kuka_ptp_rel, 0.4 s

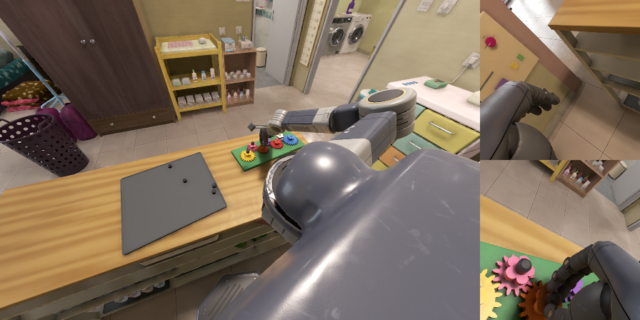R joints 95 97 -120 86 65 -33 56, 390 -611 868, 0 0 -100, 72 -69 0, 13, tips 15 31 124, 24 58 125, 7 59 126, -10 43 56, -22 41 51. L joints 108 4 -62 126 12 -92 -10, 332 409 875, 0 0 -100, -87 -50 0, 96, tips 15 12 123, 21 -106 124, 4 -106 125, -13 -107 122, -28 -104 102. Torso joints 561. Base. Head -50 48. Camera 83 -62 1421, 43 -51 -74, -76 -65 0

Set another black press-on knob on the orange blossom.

R: PTP_REL {A1 0.28, A2 0.18, A3 0.03, A4 0.26, A5 0.11, A6 0.05, A7 -0.11}
R: GRIP(21.7)
R: SET_thumb({thumb_x -0.1, thumb_y -3.4, thumb_z 0.3})
R: SET_index({index_x 0.1, index_y 5.8, index_z 0.1})
R: SET_middle({middle_x 0.0, middle_y 5.7, middle_z 0.1})
R: SET_ring({ring_x 0.3, ring_y -0.4, ring_z 1.9})
R: SET_little({little_x -0.4, little_y -1.0, little_z 1.0})
L: PTP_REL {A1 0.05, A2 -0.05, A3 0.03, A4 0.04, A5 0.02, A6 -0.02, A7 -0.08}
